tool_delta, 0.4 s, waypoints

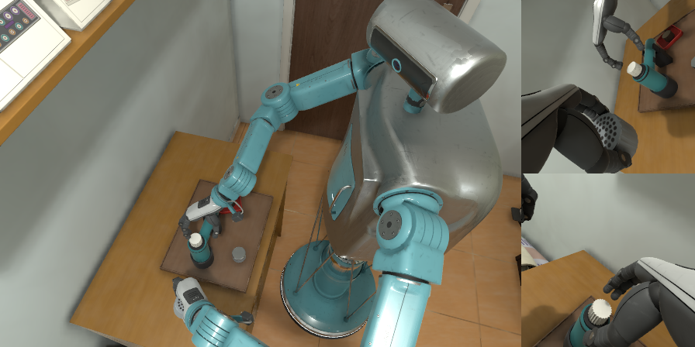R -171 889 404, -6 95 -30, -100 -6 1, 60, tips 15 9 125, 21 85 126, 4 85 126. L -180 850 202, -30 95 -4, 47 12 -87, 49, tips 16 -15 124, 21 -79 125, 4 -79 125. Base. Camera 1107, 0 82 57, 100 0 0

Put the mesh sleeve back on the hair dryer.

R488429528500504495506t500497500i500503500m500503500 L500500500500500500485t504456485i499529492m502517495 B500500500
